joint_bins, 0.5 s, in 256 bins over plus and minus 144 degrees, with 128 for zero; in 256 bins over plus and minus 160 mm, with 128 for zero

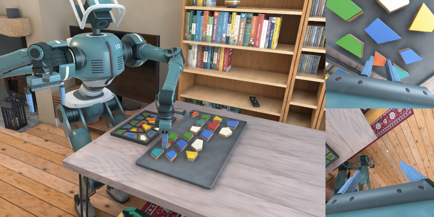R joints 122 96 -97 136 -74 109 -137, 260 -362 207, 0 0 -100, 0 -100 0, 110. L joints 94 3 -115 61 -74 70 98, 541 7 25, 0 0 -100, 68 -73 1, 34. Torso joints 260. Base. Camera 1280 -700 621, -67 63 -39, 67 74 2

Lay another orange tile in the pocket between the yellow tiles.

128 128 128 128 128 128 128 255 132 130 128 134 130 129 124 59 129 128 128 128
